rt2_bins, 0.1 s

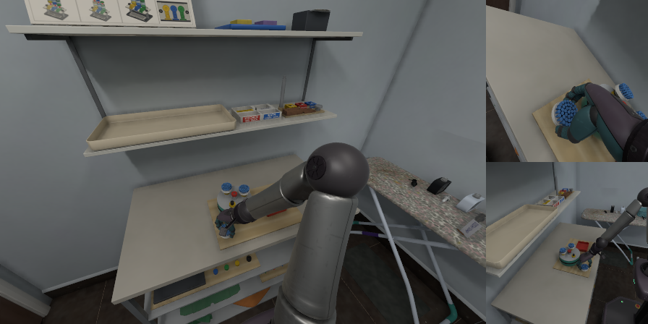R 480 31 60, -1 0 -100, 88 48 -1, 48, tips 15 15 124, 24 79 125, 6 79 125, -10 43 56, -22 42 51. Base. Camera 25 123 741, 77 -29 -57, -35 -94 0

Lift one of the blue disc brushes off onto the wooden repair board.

0 128 128 125 128 128 128 167 128 128 128 128 128 128 128 128 128 128 128 128 128 128 128 128 128 128
